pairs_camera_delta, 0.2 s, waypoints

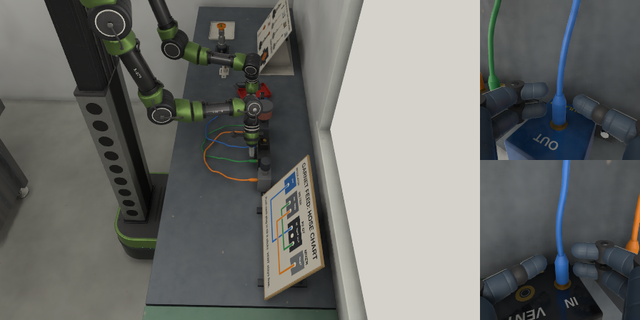R 46 -52 1642, -1 41 91, -3 -91 41, 25, tips 0 -22 130, 12 20 130, -12 20 130. L 51 -232 1800, -3 94 35, 8 -35 93, 25, tips 0 22 130, 12 -20 130, -12 -20 130. Base. Camera 1236, 1 -66 -75

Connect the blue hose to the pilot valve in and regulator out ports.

R: position x=+1 y=+0 z=+0 grip=+1 thumb thumb_x=+0 thumb_y=+1 thumb_z=+0 index index_x=+0 index_y=+1 index_z=+0 middle middle_x=+0 middle_y=+1 middle_z=+0 | L: position x=+1 y=+0 z=+0 grip=+1 thumb thumb_x=+0 thumb_y=+0 thumb_z=+0 index index_x=+0 index_y=+0 index_z=+1 middle middle_x=+0 middle_y=+0 middle_z=+0 | base forward=+0 left=+0 turn_left=+0.0
